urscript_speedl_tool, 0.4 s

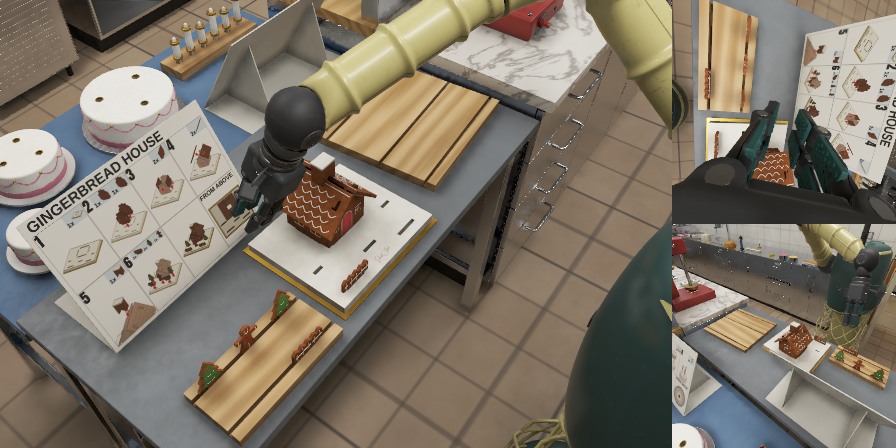R -147 792 711, -37 93 9, -64 -32 70, 24. Camera 1082, -1 76 65, 100 1 0

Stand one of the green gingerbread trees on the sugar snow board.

speedl(in_tool([-0.008, -0.053, -0.013, 0.47, -0.28, -0.16]), a=5)
rq_move(200)
